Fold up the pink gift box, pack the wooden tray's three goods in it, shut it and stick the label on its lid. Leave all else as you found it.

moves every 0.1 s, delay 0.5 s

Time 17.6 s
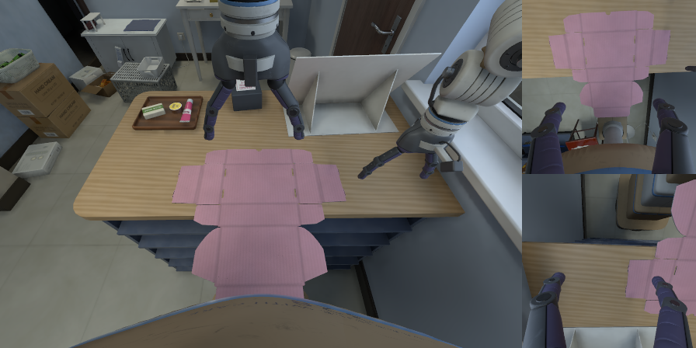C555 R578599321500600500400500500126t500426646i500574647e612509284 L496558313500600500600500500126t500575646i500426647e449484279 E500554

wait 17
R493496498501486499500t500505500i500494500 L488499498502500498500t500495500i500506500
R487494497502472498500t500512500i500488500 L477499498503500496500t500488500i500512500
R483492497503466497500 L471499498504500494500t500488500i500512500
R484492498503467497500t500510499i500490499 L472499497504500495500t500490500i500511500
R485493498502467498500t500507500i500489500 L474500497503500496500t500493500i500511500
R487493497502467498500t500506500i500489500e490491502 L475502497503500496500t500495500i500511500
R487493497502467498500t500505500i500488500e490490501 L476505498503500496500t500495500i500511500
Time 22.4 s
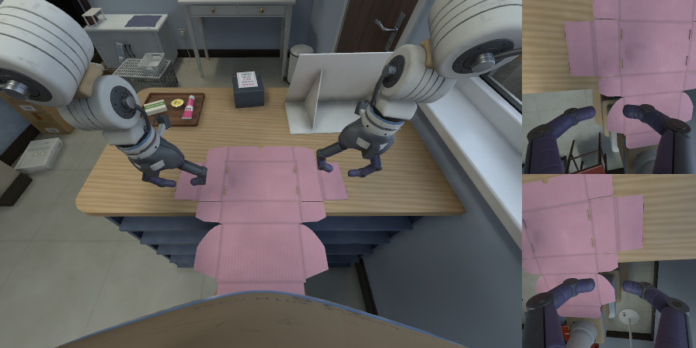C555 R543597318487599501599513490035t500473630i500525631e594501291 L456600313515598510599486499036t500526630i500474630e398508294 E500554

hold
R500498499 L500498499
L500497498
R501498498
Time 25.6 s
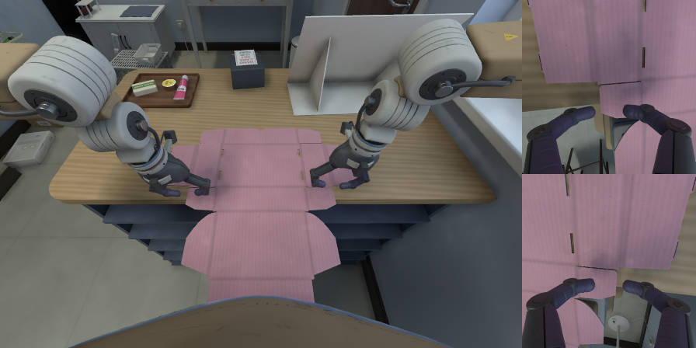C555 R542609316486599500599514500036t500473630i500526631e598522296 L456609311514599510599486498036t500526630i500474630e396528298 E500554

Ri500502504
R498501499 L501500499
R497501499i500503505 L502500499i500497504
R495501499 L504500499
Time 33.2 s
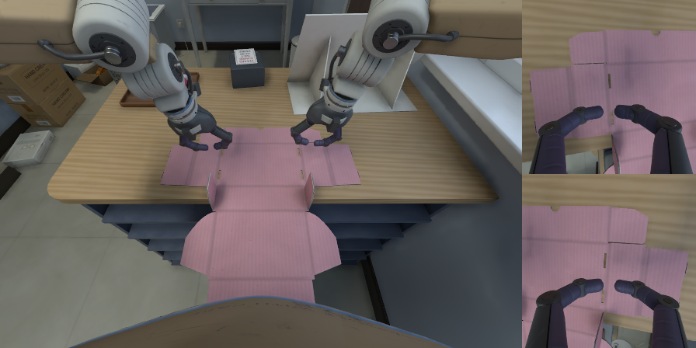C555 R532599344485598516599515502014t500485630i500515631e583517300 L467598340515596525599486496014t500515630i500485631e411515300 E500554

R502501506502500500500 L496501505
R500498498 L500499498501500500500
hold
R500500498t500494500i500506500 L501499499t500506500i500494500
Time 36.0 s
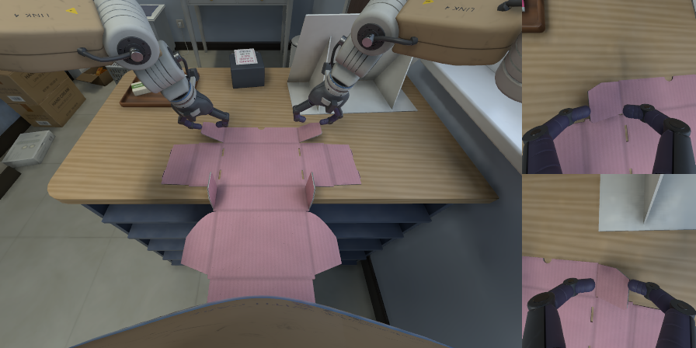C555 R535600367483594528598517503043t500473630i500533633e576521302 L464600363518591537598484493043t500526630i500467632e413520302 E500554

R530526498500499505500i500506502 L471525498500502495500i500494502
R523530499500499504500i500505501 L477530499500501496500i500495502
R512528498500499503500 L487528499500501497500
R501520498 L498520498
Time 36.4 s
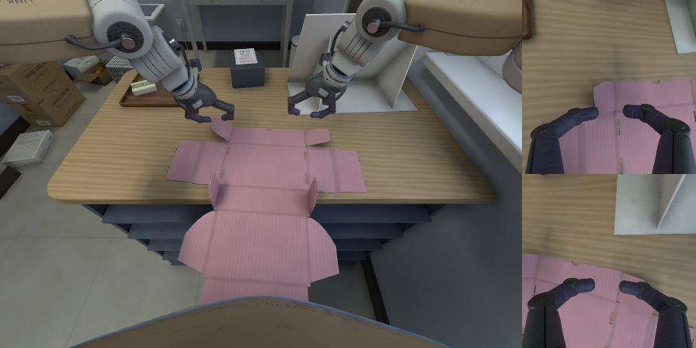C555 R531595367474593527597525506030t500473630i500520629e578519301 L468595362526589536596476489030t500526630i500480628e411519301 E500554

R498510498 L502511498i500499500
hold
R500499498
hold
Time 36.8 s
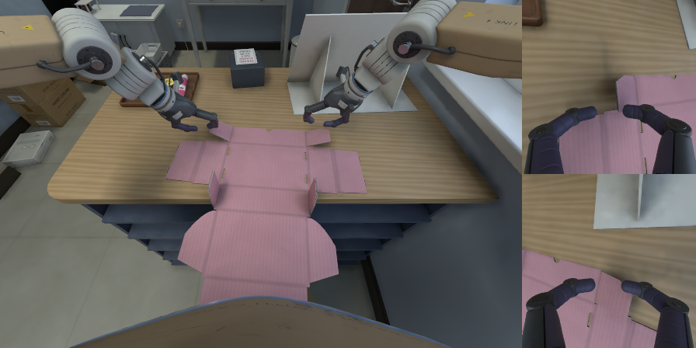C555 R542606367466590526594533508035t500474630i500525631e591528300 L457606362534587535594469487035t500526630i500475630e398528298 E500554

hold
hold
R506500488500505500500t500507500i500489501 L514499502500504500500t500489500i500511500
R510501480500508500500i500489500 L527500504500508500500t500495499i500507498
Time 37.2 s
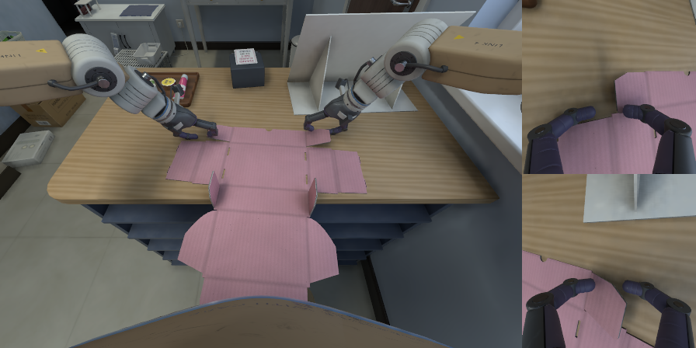C555 R542610366466590527594533509036t500474630i500526630e591530300 L457610362535587535594468486036t500526630i500474631e398530298 E500554

R507500485500506500500i500495500 L525499502500506500500t500491496i500514493
R499498494i500496500 L514497500t500495497i500510495
R494494499t500499499i500496498 L506493499
R493489500t500506496i500485492 L504490499501500501500t500496500
R492485500500501497500t500513492i500477485 L507486499501499504500t500494500i500507499
R491484499500502493500t500514492i500479486 L509485498501497507500t500493499i500507499
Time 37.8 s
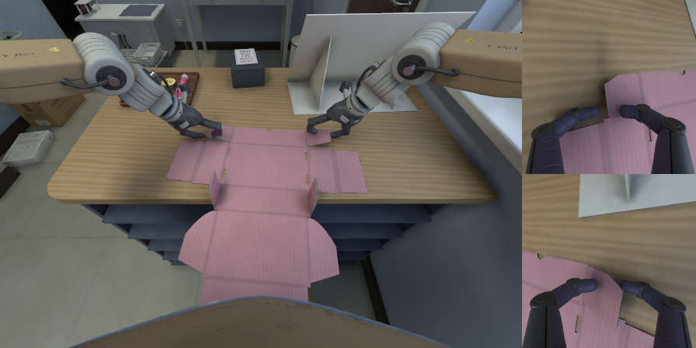C555 R544610363468590529594533503024t500478630i500519631e597530298 L463610363537587533593468481023t500520630i500480630e403530300 E500554

R491487499500502493500t500510496i500487494 L509487498501497507500t500493498i500508498
R496494499499501496500t500506499i500495501 Lt500492497i500510496
R499498499t500504500i500499503 Lt500494498i500507498
R500499499500500499500t500501499i500502502 Lt500496499i500504500
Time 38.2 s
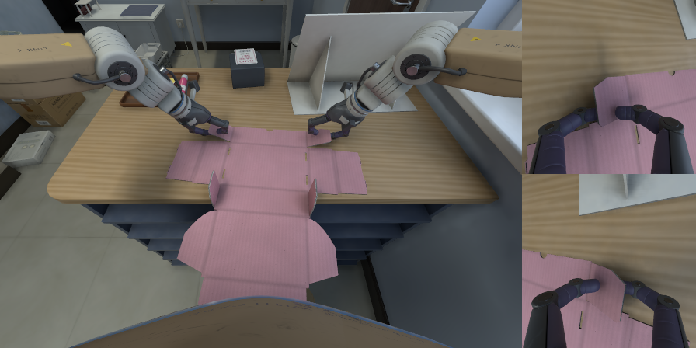C555 R543608362468590529594533501015t500481629i500513629e596529298 L467608363537587532593469479012t500516627i500487627e406529301 E500554

Rt500499500i500504503 Lt500498500i500501501
R500498498500500500500t500498500i500504502 Lt500499500i500500501
Rt500501501i500499501 Li500499501
Rt500499502i500509502 Lt500500501
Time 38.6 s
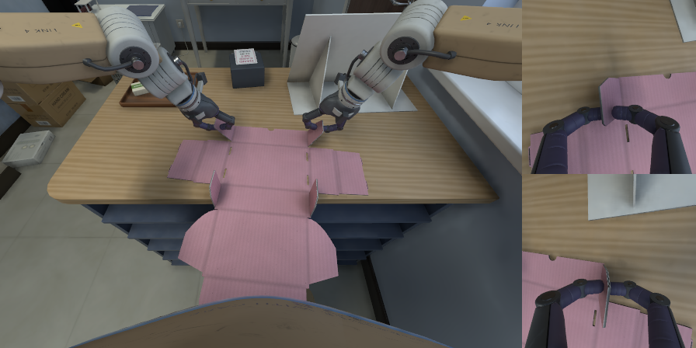C555 R540604362476593529597526498001t500486628i500503625e590525300 L470604363529589534595476482004t500512628i500491627e412525302 E500554

Ri500510502 L500498499t500499500
Ri500511502 Lt500500501
R501500498 L499500498500501499500
R501500498501499501500i500503500 L498501497
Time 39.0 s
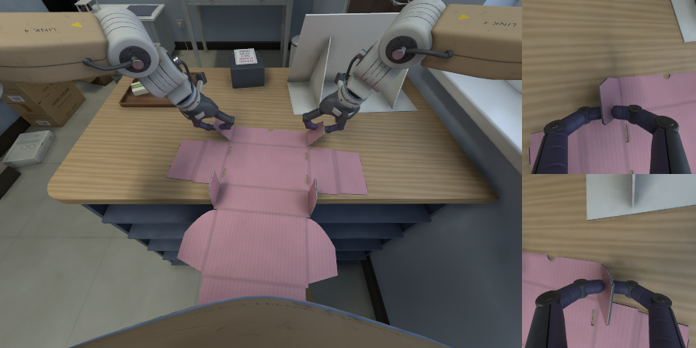C555 R540604362477593529597525498005t500486628i500507629e589524300 L470604363529589534595476482004t500511629i500490629e412525302 E500554

R497496499500500498500 L502496497500499502500
R490490499500502494500i500500499 L509490498500498506500
R486488499500503492500i500498499 L514488498501497507500
R484489500499502493500i500497499 L516490498501497507500
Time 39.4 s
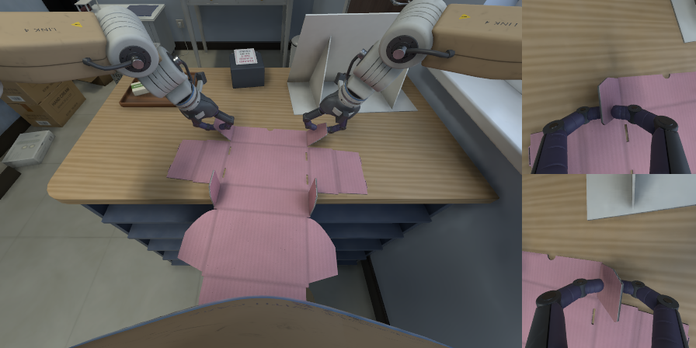C555 R540604362476593529597525498015t500485630i500516631e589524300 L470604363529589534595476482005t500511629i500489630e412525302 E500554

R482491500499501495500i500496499 L518492497501498505500
R479493501500501496500i500496499 L521493497500499504500
R477497500i500495499 L523495497t500505500i500497500
R476500500 L524499496i500498500
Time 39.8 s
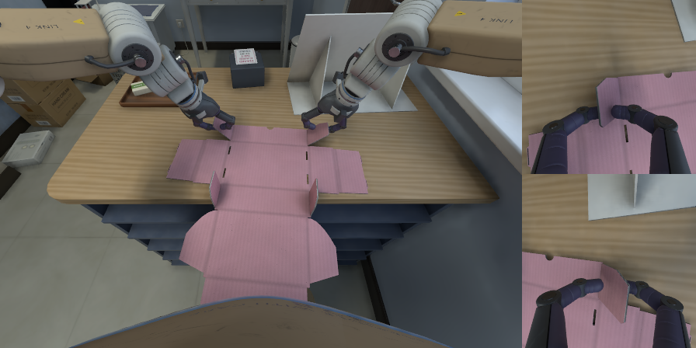C555 R539603362480594529598522498019t500485630i500520631e586523300 L471603363526590534596479482006t500511629i500489630e414523303 E500554

R475504499i500490497 L525503496i500502498
R474507499i500484494 L525506496i500511495
R476508499501498506500i500476491 L523508496500502494500i500521492
R486509498501498509500i500479491 L514510496500503491500i500520491
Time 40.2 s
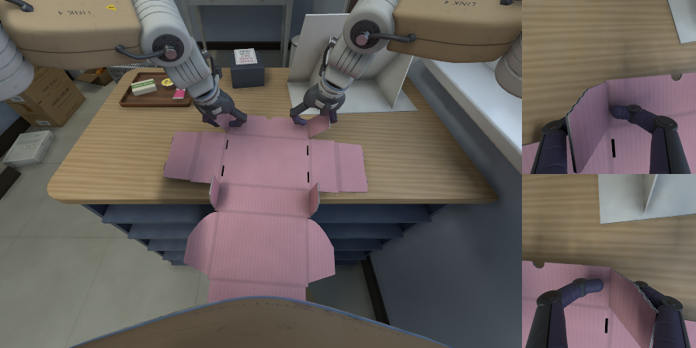C555 R531599363488595528599514495018t500485630i500519631e574520302 L478600362518592536598487485008t500511629i500486631e426520303 E500554

R493512498501497510500i500488494 L507513498500504490500i500512494
R498515498501497509500 L502515498499504491500
R499514498501498507500i500498500 L501513498499503493500i500503499
R500512498500499504500i500502503 L501510498500501496500i500500501
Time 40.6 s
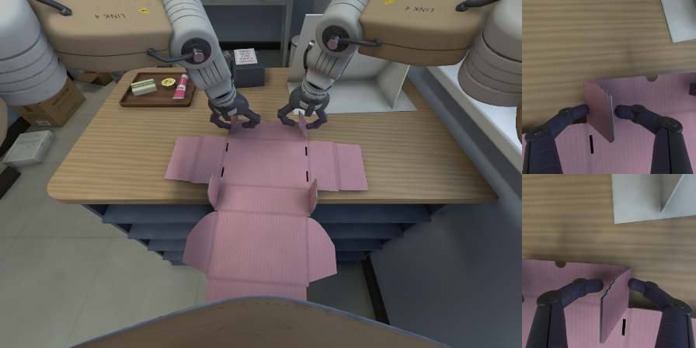C555 R523601364489595528599513495025t500485630i500526635e564522302 L487601362517592535598488486028t500516629i500472635e434522303 E500554

R501507498500499502500t500504497i500506506 L501505499i500498503
R501505498t500505497i500509509 L501503498500501499500i500496504
Rt500506496i500511510 Li500494505
Ri500513512 Li500493505
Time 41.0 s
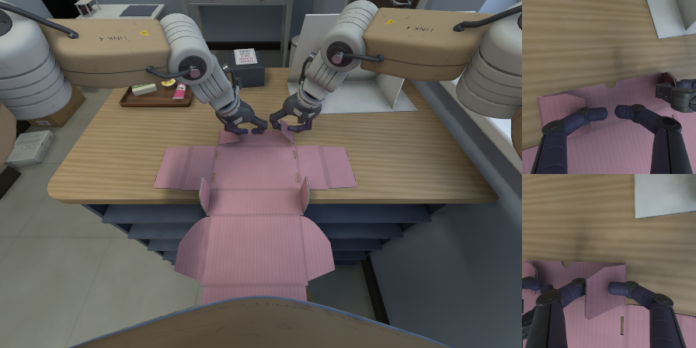C555 R518606364476593529597526499006t500482632i500505624e570527303 L491607361530589533595475481008t500516630i500492626e429528305 E500554

Rt500506496i500515513 L500504499i500492505
R503503497t500507496i500518514 L499502499i500491506
R507491497500501499500i500520516 L496490499500499501500i500490506
R511476497500502497500t500507496i500522516 L491475500500498503500i500489506
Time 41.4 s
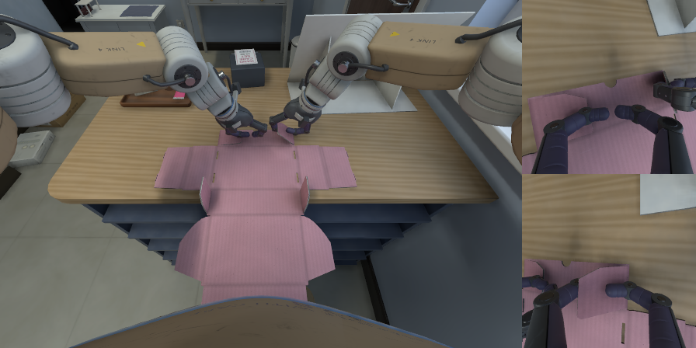C555 R517609364472591529596530500006t500481632i500503620e572530304 L492609361533588533594472480007t500516629i500493626e428530305 E500554

R513463497500502494500t500506496i500518512 L487461500500497505500i500492503
R514458495499502492500t500499501i500500501 L484458499500497507500i500498500
R511471479496501495500t500496503i500491495 L486471499498498505500i500503498
R508486462494501498500i500488493 L489486499495499503500
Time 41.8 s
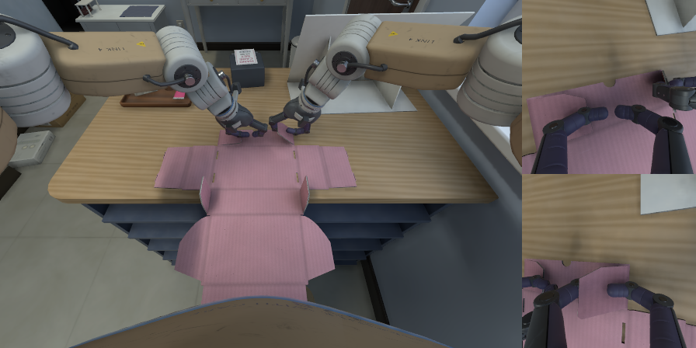C555 R517608365472591529596529500008t500482631i500506622e572529304 L492609361534588533594472479008t500516629i500491628e428530305 E500554

R507495453493500500500 L491495499494500501500i500504498
R506496450492500500500i500496497 L491496498493500501500
R505496451492500500500 L491497498493500501500
R505496452492500501500e516492494 L491496498494500501500
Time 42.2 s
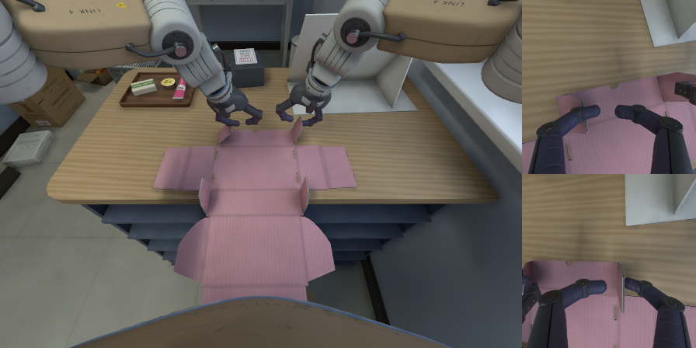C555 R523596363480594529598522497022t500489627i500527638e572520302 L487596361526590534596479482019t500516629i500480633e427520303 E500554

R505497451491500501500e516491493 L490496498494500501500
R505497450491500501500e514495494 L490496498494500500500
R505497451491500500500e514498495 L490497498493500500500
R504497453491500500500 L491496498494500501500
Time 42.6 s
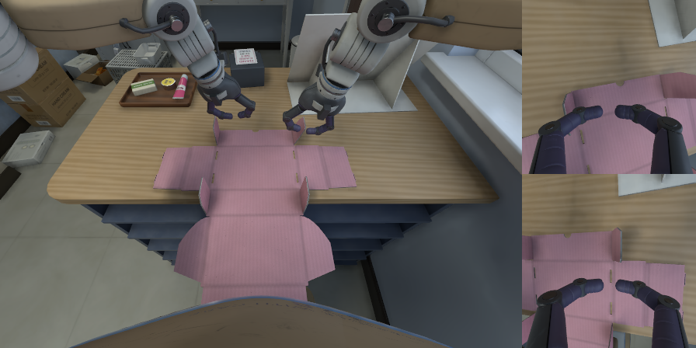C555 R525592345481596521598520495015t500485630i500516631e582516300 L482592361523594527597480485015t500516629i500484631e429517302 E500554

R503498469 L495496498496500501500
R501498487
L499500497500500500500
R499499499
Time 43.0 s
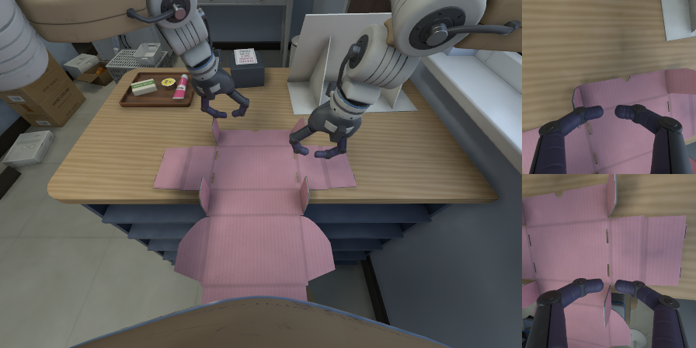C555 R527591325480597510597521493014t500485630i500515631e590513297 L478591361523596518597480487015t500516629i500485631e433516302 E500554

hold
hold
hold
L499499497
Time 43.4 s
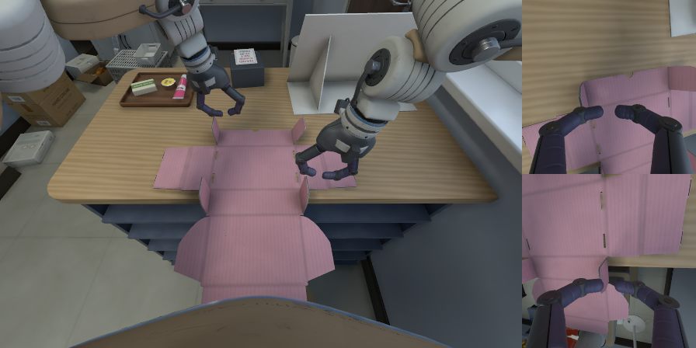C555 R529590312480598503597521491014t500485630i500515631e593512295 L476590361522597511597480488015t500516629i500485631e438517302 E500554

R499499498 L498499496
hold
hold
R499499498 L500499497
hold
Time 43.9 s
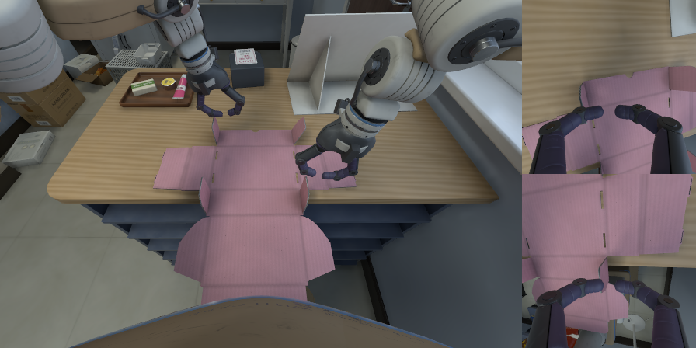C555 R529590312480598502597521491014t500485630i500515631e593512295 L476590361522597512597480488015t500516629i500485631e437517302 E500554

R499498504501499500500 L495501494501499500500
R499498522503499499500 L485502485505498500500
R498497538506498498500 L475502477509497500500
R496497544507498498500 L471500474511496499500e434507493
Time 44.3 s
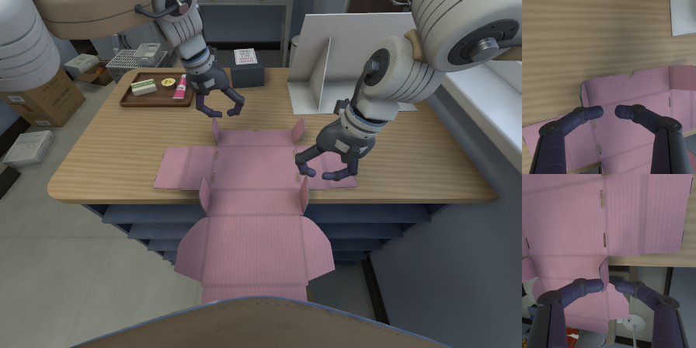C555 R529590312480598502597521491014t500485630i500515631e593512295 L476590361522597512597480488015t500516629i500485631e436516302 E500554

R497497546508498498500 L472502472511496499500
R499497546508498498500 L474505473510496499500
R499497545508498498500 L479510477509497500500
R499497545509498498500 L487521485505499500500
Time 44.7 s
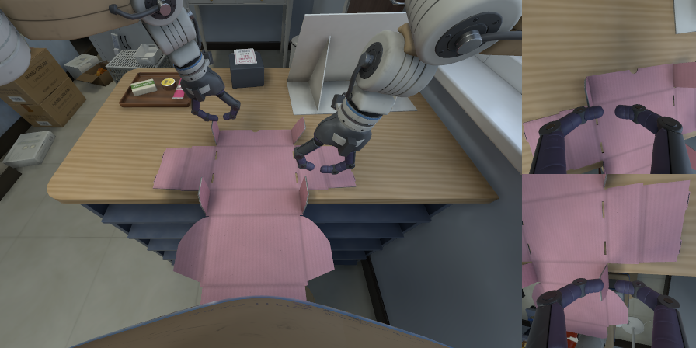C555 R528590318480598505598520493014t500485630i500515631e592512296 L472591357521596517597480489015t500516629i500485631e427516302 E500554

R499498546509498498500 L495530492502500500500
R499498546508498498500 L499531497
R499502541508498498500 L500526499
R499512527506499499500 L500518499
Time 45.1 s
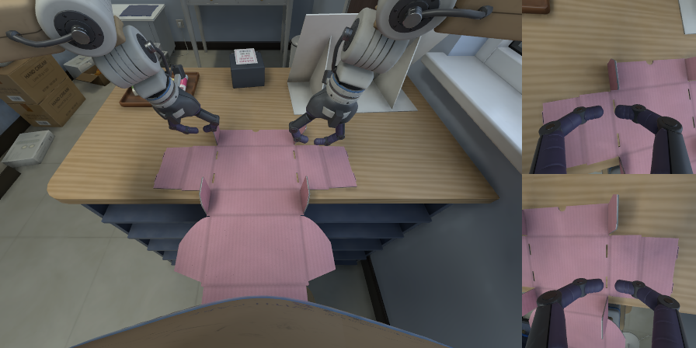C555 R528589338483598513598517498014t500485630i500515631e585512298 L461593347521592534598480492015t500516629i500485631e402519298 E500554

R500523513 L501513498
R501528504502500500500 L501510498
R499526500 L501508498
R494512497501499501500 L501504499
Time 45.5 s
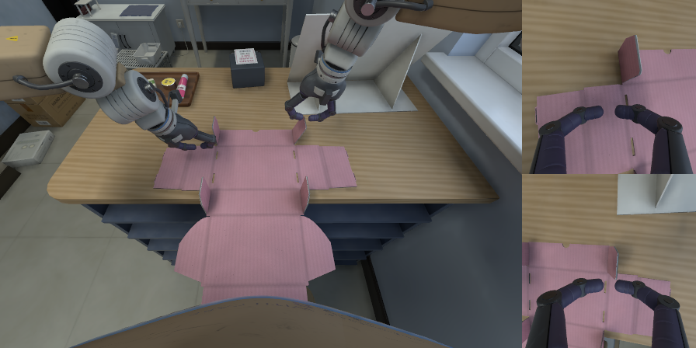C555 R528589358486596523599514503014t500485630i500515631e574512300 L458605345521591537598481492015t500516629i500485631e397526297 E500554

R486502497500499502500i500498502
R479497497i500496502 Li500498503
R474498497500500500500i500494501
R472500497i500493501 Li500497504
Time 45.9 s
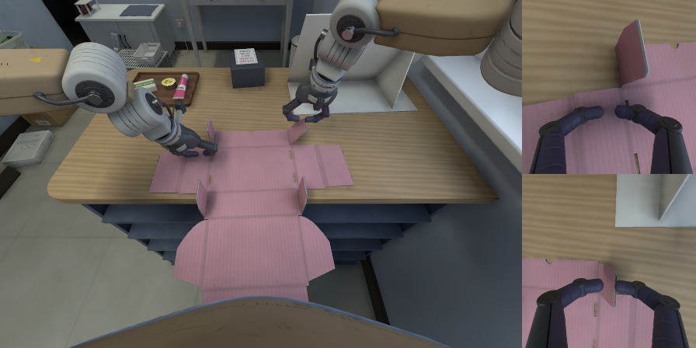C555 R528598364487595527599513503014t500485630i500516629e569519302 L458611345521591537598481492014t500516629i500486630e397530298 E500554

R473504497i500491501
R473509496i500490500
R475513496499499502500i500490500 Li500497505
R480515496500498506500i500490500
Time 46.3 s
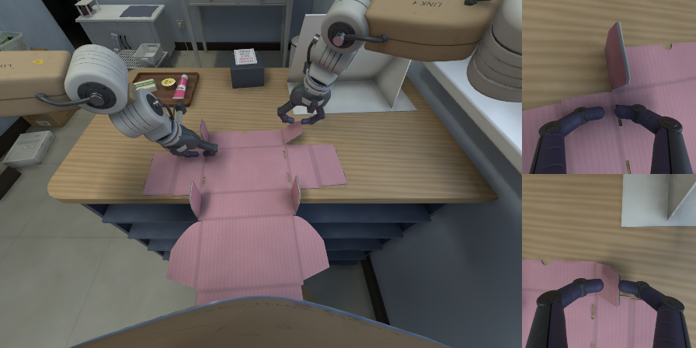C555 R523599365486595528599514504019t500485630i500520631e566520303 L458611345520591537598481492013t500516630i500487628e397531298 E500554

R484514496500497510500i500489499 Li500497505
R489516496500497512500i500488497 Li500496505
R493516496500498510500i500487496 Li500496505
R494513495499498508500i500487495
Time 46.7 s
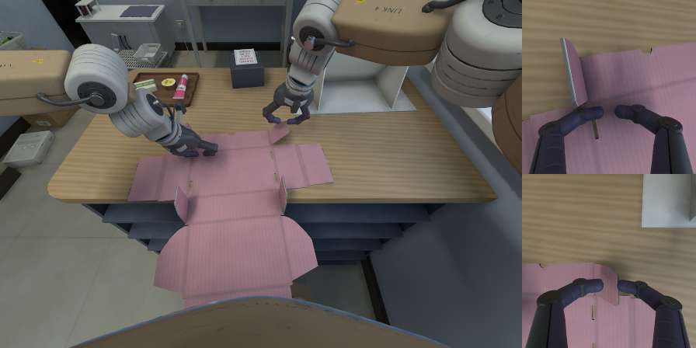C555 R513600365486595527599513504018t500485630i500519632e554523302 L458611345520591537598481492013t500516629i500486629e397531298 E500554

R494509496i500487494 L501503498i500496505
R495505497500499502500i500488494
Ri500490493 Li500496506
Li500495506
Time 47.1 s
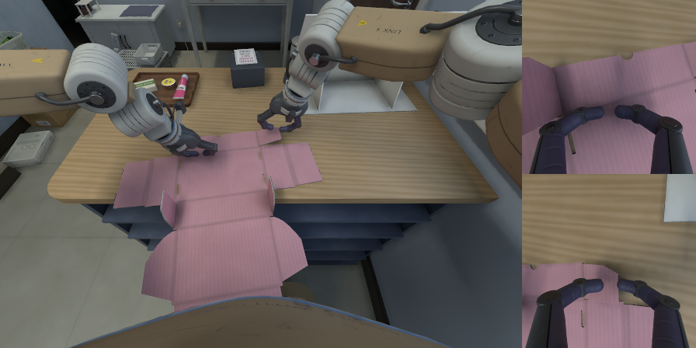C555 R510606365475593527597524507017t500485630i500518634e559526303 L458611345520591537598481492013t500516629i500486629e397531298 E500554

hold
hold
R497494496i500492495
R501480496500500499500
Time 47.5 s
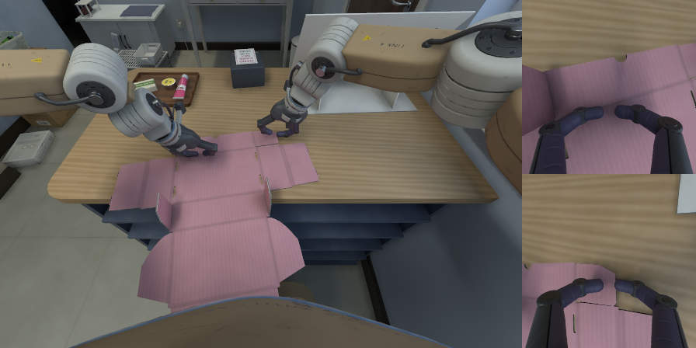C555 R509610364470592527595529508014t500485630i500515632e563530304 L458611345520591537598481492014t500516629i500485630e397531298 E500554

R506466497500501496500i500493496
R513459499500502493500i500499500
R515463493498502493500i500506503 L502499499
R515476476496502496500i500508504 L502485499i500494506
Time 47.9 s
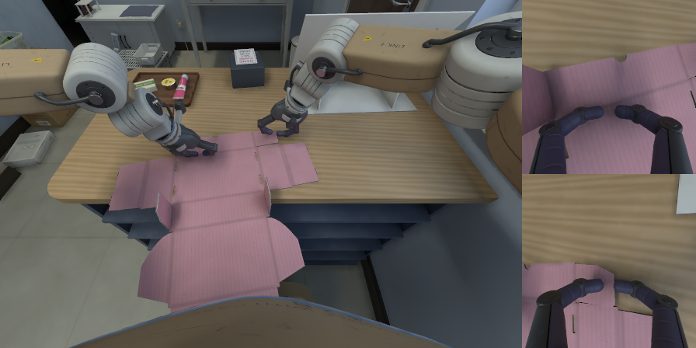C555 R509610364470592527595529509012t500485630i500514630e563530304 L458611345520591537598481492014t500516629i500485630e397530298 E500554

R512490459494501498500 L502470499
R511495451492500499500 L502461498i500500499
R510496451492500500500 L502462499499500500500i500504496
R510497451492500500500 L504466504496500500500i500504495
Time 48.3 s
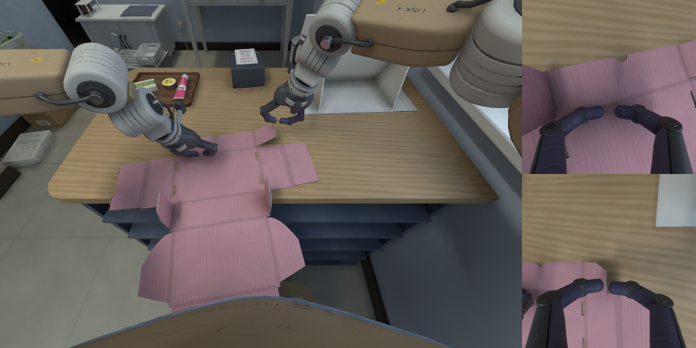C555 R513596364477593527597522507006t500485630i500507627e563522303 L458611345520591537598481492013t500516629i500486631e397530298 E500554

R511497451491500500500 L508472510493500500500
R510497452491500500500 L512485516490500500500
R510497451491500500500e519496495 L516495521488500500500
R510497452491499500500e516490493 L517500521487500500500
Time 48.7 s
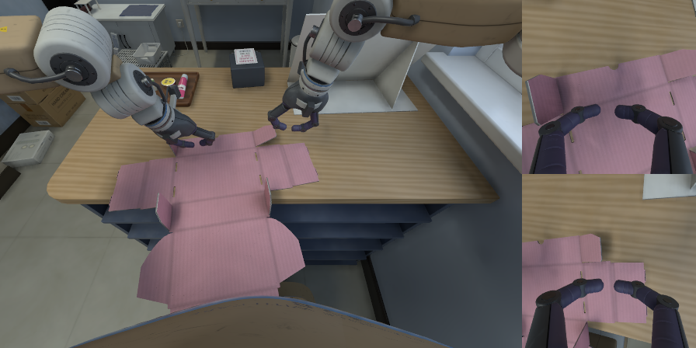C555 R517592347479596519598520504013t500485630i500514630e572515301 L458599345521591537598481492018t500516629i500481635e396525297 E500554

R509497457492499500500e513490493 L514499518489500500500e553495510
R505498473495500500500 L508497511
hold
R499499497
